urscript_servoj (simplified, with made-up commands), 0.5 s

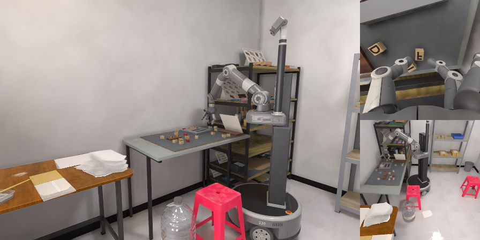R joints 21 48 -20 90 8 49 -22, 570 -361 76, 5 -4 -100, 76 -65 6, 37, tips 0 -31 176, 30 125 157, 0 29 179, -30 124 157. Torso joints 742. Base. Camera 27 1887 491, 37 -92 -17, -93 -37 -1
servoj([0.3748, 0.8352, -0.3406, 1.5691, 0.1448, 0.8617, -0.3892])
rq_move(193)
set_thumb([0.000, -0.031, 0.176])
set_index([0.030, 0.125, 0.157])
set_middle([0.000, 0.029, 0.179])
set_ring([-0.030, 0.124, 0.157])
set_torso([0.742])
set_base([0.000, 0.000, 0.0000])

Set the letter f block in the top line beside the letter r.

servoj([0.3818, 0.8679, -0.3281, 1.5654, 0.1638, 0.8257, -0.3837])
rq_move(198)
set_thumb([0.000, -0.029, 0.176])
set_index([0.030, 0.126, 0.156])
set_middle([0.000, 0.028, 0.179])
